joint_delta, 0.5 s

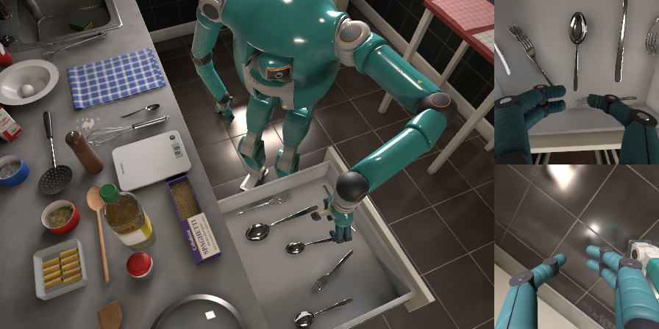R joints 9 28 -94 44 5 -23 3, -102 -346 328, -19 -12 -97, 1 99 -13, 30, tips 0 -24 146, 12 22 147, -12 22 147. L joints 84 80 -73 91 -86 80 -109, 510 387 888, -1 1 -100, -75 -66 0, 28, tips 0 23 129, 12 -22 131, -12 -22 131. Torso joints 448. Base. Camera 970 346 1832, -48 -25 -84, -45 89 0

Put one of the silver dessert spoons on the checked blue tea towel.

R500500500500500500500501t500500500i500500500m500500500 L433459482467460423499501t500501499i500500500m500500500
